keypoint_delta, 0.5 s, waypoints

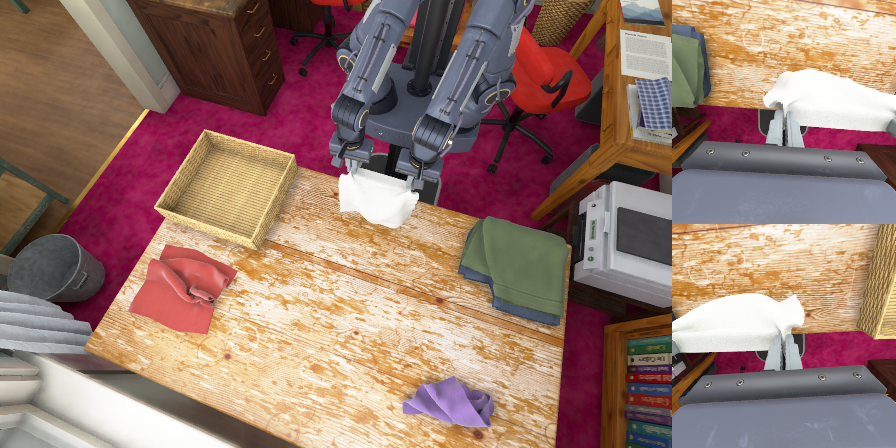R 16 816 549, 3 100 -1, -95 3 33, 4. L 183 816 489, -4 100 1, -94 -4 33, 4. Base. Camera 1837, -4 91 41, 100 4 0

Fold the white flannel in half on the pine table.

R497541494496500503505500500 L498542496504499499496499502 B500500500
